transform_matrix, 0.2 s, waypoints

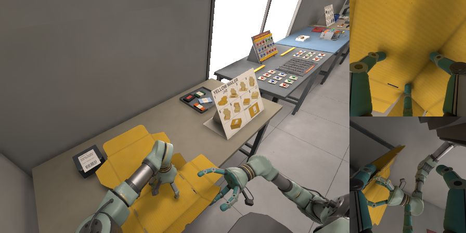R 336 -91 119, 21 98 -4, 1 4 100, 136, tips 0 -80 145, 64 37 147, -64 37 147. L 511 -14 17, 0 0 -100, 50 87 0, 103, tips 0 60 146, 52 -29 146, -51 -29 146. Base. Camera 194 145 703, 63 -45 -64, -62 -78 -6
right matrix: -0.977 0.014 0.215 0.336 0.215 0.043 0.976 -0.091 0.005 0.999 -0.045 0.119; gripper: 0.136; thumb: 0.000 -0.080 0.145; index: 0.064 0.037 0.147; middle: -0.064 0.037 0.147
left matrix: -0.866 0.500 -0.001 0.511 0.500 0.866 -0.005 -0.014 -0.001 -0.005 -1.000 0.017; gripper: 0.103; thumb: 0.000 0.060 0.146; index: 0.052 -0.029 0.146; middle: -0.051 -0.029 0.146
base: 0.000 0.000 0.000

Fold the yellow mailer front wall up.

right matrix: -0.976 0.006 0.216 0.387 0.216 0.036 0.976 -0.092 -0.002 0.999 -0.036 0.139; gripper: 0.131; thumb: 0.000 -0.071 0.148; index: 0.065 0.037 0.147
left matrix: -0.865 0.501 0.003 0.511 0.501 0.865 0.002 -0.014 -0.001 0.004 -1.000 0.004; gripper: 0.107; thumb: 0.000 0.059 0.147; index: 0.050 -0.031 0.148; middle: -0.057 -0.033 0.146
